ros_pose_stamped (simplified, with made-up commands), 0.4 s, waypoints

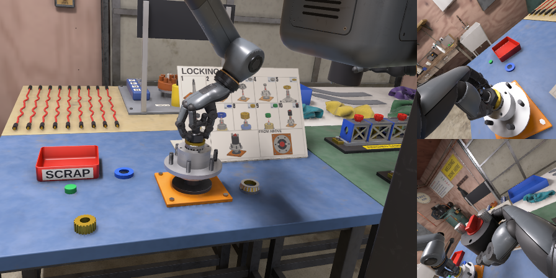R 349 -353 346, 41 88 -26, 91 -42 0, 77, tips 10 1 123, 28 93 125, 6 95 125, -17 95 121. L 478 20 157, 0 0 -100, -24 -97 0, 31, tips 11 -24 123, 26 -72 124, 6 -70 124, -13 -40 62. Base. Camera -294 539 505, 76 -55 -36, -56 -83 8
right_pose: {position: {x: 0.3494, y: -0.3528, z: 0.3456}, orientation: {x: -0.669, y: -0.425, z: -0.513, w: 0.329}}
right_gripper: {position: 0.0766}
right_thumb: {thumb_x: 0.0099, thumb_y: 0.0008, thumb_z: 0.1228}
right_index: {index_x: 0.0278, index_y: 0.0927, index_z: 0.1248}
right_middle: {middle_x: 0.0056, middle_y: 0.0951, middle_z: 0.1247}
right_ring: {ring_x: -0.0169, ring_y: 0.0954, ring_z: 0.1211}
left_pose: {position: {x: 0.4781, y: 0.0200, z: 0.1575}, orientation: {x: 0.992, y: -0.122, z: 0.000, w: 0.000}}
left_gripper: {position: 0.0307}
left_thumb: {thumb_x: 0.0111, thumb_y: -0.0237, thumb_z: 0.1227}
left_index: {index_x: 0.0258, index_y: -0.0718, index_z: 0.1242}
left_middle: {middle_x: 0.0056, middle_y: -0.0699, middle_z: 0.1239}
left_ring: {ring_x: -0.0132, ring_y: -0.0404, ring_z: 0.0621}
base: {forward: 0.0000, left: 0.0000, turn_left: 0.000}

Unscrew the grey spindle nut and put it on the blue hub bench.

right_pose: {position: {x: 0.3485, y: -0.3521, z: 0.3476}, orientation: {x: -0.670, y: -0.431, z: -0.511, w: 0.324}}
right_gripper: {position: 0.0622}
right_thumb: {thumb_x: 0.0184, thumb_y: 0.0430, thumb_z: 0.1186}
right_index: {index_x: 0.0258, index_y: 0.0686, index_z: 0.1247}
right_middle: {middle_x: 0.0056, middle_y: 0.0810, middle_z: 0.1235}
right_ring: {ring_x: -0.0160, ring_y: 0.0893, ring_z: 0.1213}
left_pose: {position: {x: 0.4793, y: 0.0219, z: 0.1581}, orientation: {x: 0.947, y: 0.321, z: 0.000, w: 0.000}}
left_gripper: {position: 0.0159}
left_thumb: {thumb_x: 0.0237, thumb_y: -0.0617, thumb_z: 0.1078}
left_index: {index_x: 0.0238, index_y: -0.0519, index_z: 0.1191}
left_middle: {middle_x: 0.0056, middle_y: -0.0518, middle_z: 0.1173}
left_ring: {ring_x: -0.0132, ring_y: -0.0409, ring_z: 0.0584}
base: {forward: -0.0001, left: 0.0000, turn_left: 0.000}
